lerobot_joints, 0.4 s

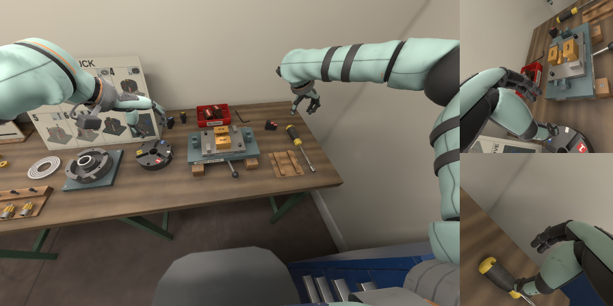R joints 108 57 -107 80 119 -112 164, 593 -323 128, 0 0 -100, 10 -100 0, 52, tips 13 7 104, 20 72 106, 5 72 105. L joints 74 77 -47 121 110 -76 38, 470 167 198, 0 0 -100, -68 73 0, 46, tips 13 -10 105, 20 -69 105, 5 -68 105. Torso joints 217. Base. Camera 155 -7 491, 59 -7 -80, -9 -100 2
{"right_j1.pos": 108.4, "right_j2.pos": 56.6, "right_j3.pos": -106.6, "right_j4.pos": 79.7, "right_j5.pos": 118.8, "right_j6.pos": -112.4, "right_j7.pos": 163.8, "right_grip.pos": 65, "right_thumb_x.pos": 12.7, "right_thumb_y.pos": 7.2, "right_thumb_z.pos": 104.4, "right_index_x.pos": 20.1, "right_index_y.pos": 71.6, "right_index_z.pos": 105.6, "right_middle_x.pos": 5.4, "right_middle_y.pos": 72.2, "right_middle_z.pos": 105.2, "left_j1.pos": 74.3, "left_j2.pos": 76.5, "left_j3.pos": -46.6, "left_j4.pos": 120.9, "left_j5.pos": 110.4, "left_j6.pos": -76.0, "left_j7.pos": 38.2, "left_grip.pos": 57, "left_thumb_x.pos": 12.6, "left_thumb_y.pos": -10.2, "left_thumb_z.pos": 104.5, "left_index_x.pos": 19.6, "left_index_y.pos": -69.1, "left_index_z.pos": 105.4, "left_middle_x.pos": 5.3, "left_middle_y.pos": -68.4, "left_middle_z.pos": 105.1, "t1.pos": 217.4, "forward.pos": 0.0, "left.pos": 0.0, "turn_left.pos": 0.0}

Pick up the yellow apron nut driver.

{"right_j1.pos": 101.3, "right_j2.pos": 54.1, "right_j3.pos": -106.6, "right_j4.pos": 78.0, "right_j5.pos": 111.3, "right_j6.pos": -105.3, "right_j7.pos": 163.4, "right_grip.pos": 64, "right_thumb_x.pos": 12.8, "right_thumb_y.pos": 7.3, "right_thumb_z.pos": 104.4, "right_index_x.pos": 20.2, "right_index_y.pos": 71.4, "right_index_z.pos": 105.6, "right_middle_x.pos": 5.5, "right_middle_y.pos": 72.7, "right_middle_z.pos": 105.2, "left_j1.pos": 74.3, "left_j2.pos": 76.7, "left_j3.pos": -46.5, "left_j4.pos": 120.8, "left_j5.pos": 110.7, "left_j6.pos": -76.0, "left_j7.pos": 38.0, "left_grip.pos": 58, "left_thumb_x.pos": 12.6, "left_thumb_y.pos": -9.9, "left_thumb_z.pos": 104.5, "left_index_x.pos": 19.6, "left_index_y.pos": -69.0, "left_index_z.pos": 105.2, "left_middle_x.pos": 5.3, "left_middle_y.pos": -68.1, "left_middle_z.pos": 105.1, "t1.pos": 217.4, "forward.pos": 0.0, "left.pos": 0.0, "turn_left.pos": 0.0}
